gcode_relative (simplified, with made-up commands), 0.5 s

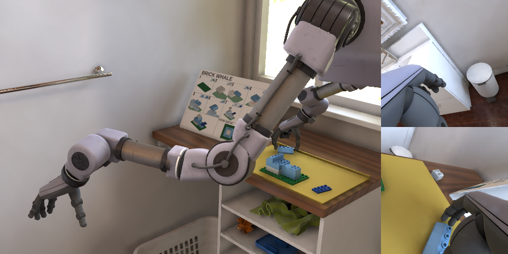R 308 -593 34, 0 1 -100, 98 18 0, 69, tips 15 4 125, 24 88 125, 5 88 125, -11 40 66, -27 38 60. L 593 425 153, 0 0 -100, -100 0 0, 96, tips 15 12 123, 26 -105 124, 5 -106 125, -16 -106 122, -40 -102 103. Base. Camera -148 1189 758, 43 -84 -34, -89 -46 1

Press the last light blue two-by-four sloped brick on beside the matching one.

T1 G91 G1 X-0.1 Y0.9 Z-6.1 A0.0 B0.0 C0.3 S58.8
T1 M100 (thumb) 0.2 7.3 0.0
T1 M100 (index) 0.4 -5.9 0.0
T1 M100 (middle) 0.0 -5.9 0.6
